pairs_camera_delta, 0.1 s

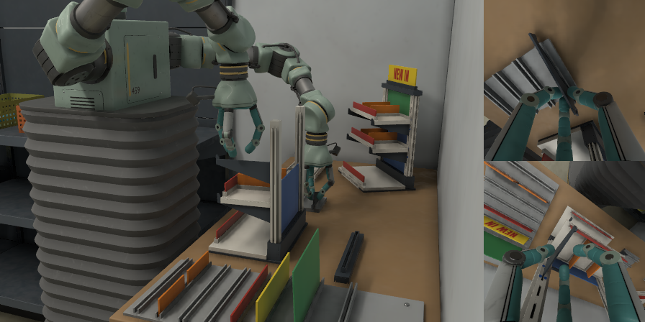R -11 -29 1088, 4 97 26, 32 -25 91, 34, tips 0 -26 146, 21 12 146, -22 13 146. L 207 95 1422, 0 97 25, 94 9 -34, 8, tips 0 14 147, 10 -6 147, -9 -5 147. Base. Camera 1260, 0 -97 -25

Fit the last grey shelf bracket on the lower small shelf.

R: position x=-3 y=-15 z=+7 rotation rx=+7.0 ry=-3.1 rz=-3.9 grip=+1 thumb thumb_x=+0 thumb_y=+0 thumb_z=+0 index index_x=+2 index_y=+0 index_z=+0 middle middle_x=-1 middle_y=+0 middle_z=+0 | L: position x=+0 y=+0 z=+0 grip=-8 thumb thumb_x=+0 thumb_y=-6 thumb_z=-1 index index_x=-5 index_y=+3 index_z=-1 middle middle_x=+5 middle_y=+3 middle_z=-1 | base forward=+0 left=+0 turn_left=+0.0
